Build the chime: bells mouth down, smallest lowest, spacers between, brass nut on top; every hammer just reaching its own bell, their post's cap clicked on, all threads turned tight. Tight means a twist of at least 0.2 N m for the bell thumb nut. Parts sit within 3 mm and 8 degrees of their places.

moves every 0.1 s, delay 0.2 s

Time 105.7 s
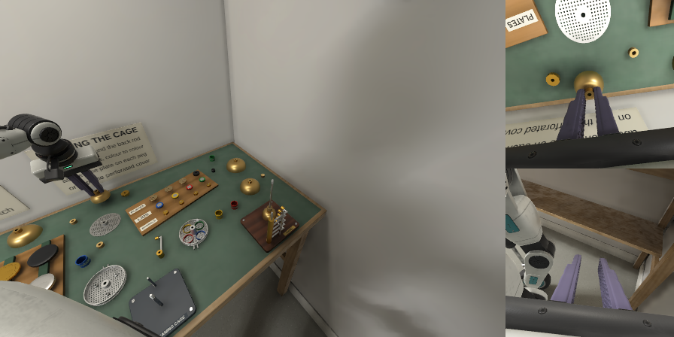C540 R551668255423546544550500587030e612584173 L367612356483596521421500438015e368543268

L552470496
L560482496
L564488496
L565491495
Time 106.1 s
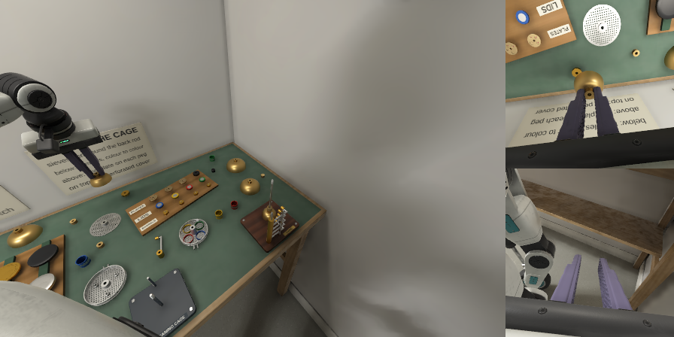C540 R551668255423546544550500587030e612584174 L382593355483596521421500438015e369541271

L564492495
Re500500501 L564492495e518487532
L564491495
L563490495
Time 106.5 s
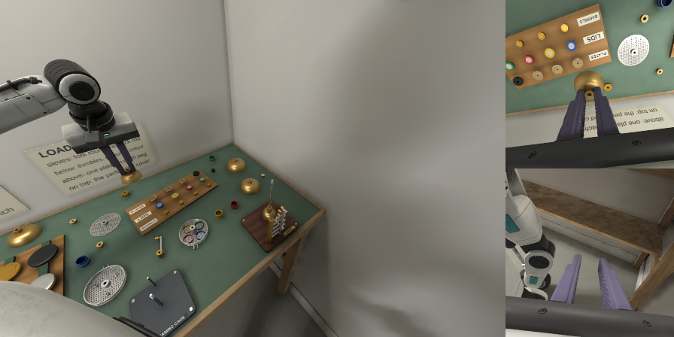C540 R551668255423546544549500587030e612583174 L414588352483596521422500438015e376537287

L563492495
L563491496e536483535
L563491495
L564490495
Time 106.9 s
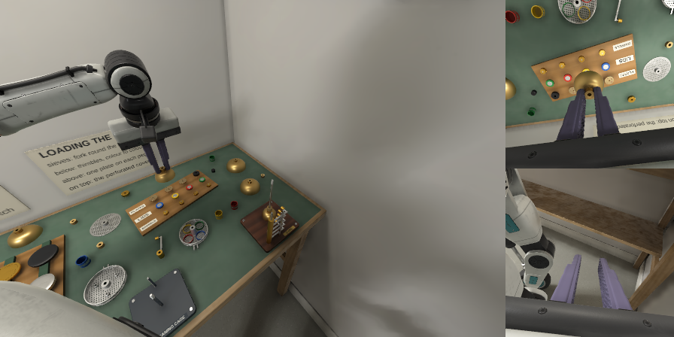C540 R551668255423546544549500587030e612584174 L438585350483596521421500438015e386532299

L564491495
L563491496e551486524
L563491496e554487520
L563491495e556488515
